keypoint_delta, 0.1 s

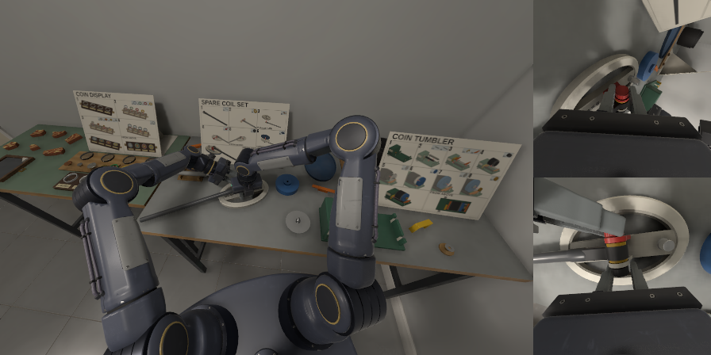R -86 619 431, -11 99 10, 95 7 30, 29. L -117 598 494, 81 58 -7, 58 -79 19, 24. Base. Camera 649, 0 76 65, 100 0 0

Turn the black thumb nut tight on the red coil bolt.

R496476500504500501496499498 L499500500485520494513482503 B500500500
